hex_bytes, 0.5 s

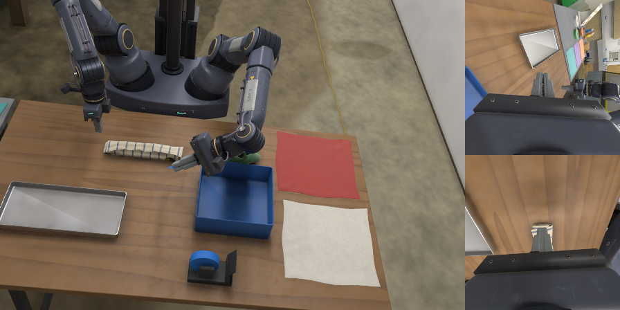R -294 1156 1155, 5 100 -5, 3 5 100, 0. L -26 1041 917, -83 55 -5, -52 -74 42, 2. Base. Camera 1248, 9 73 68, 99 -12 0

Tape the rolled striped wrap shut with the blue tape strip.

6EF85780B84D76E7ECFFF553A03A636AE5AA8B4FE5800800800
